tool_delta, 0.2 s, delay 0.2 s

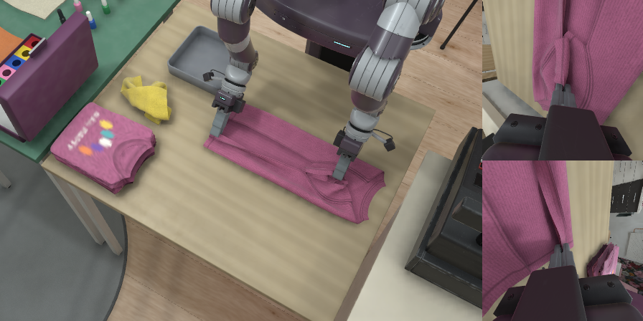R -73 1275 791, -35 71 -61, -35 -71 -61, 4. L 264 1266 650, -27 84 -47, 42 54 73, 4. Base. Camera 1300, 0 88 48, 100 0 0

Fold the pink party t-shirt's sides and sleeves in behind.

R499497498500500500499 L499510495495501500501 B500500500
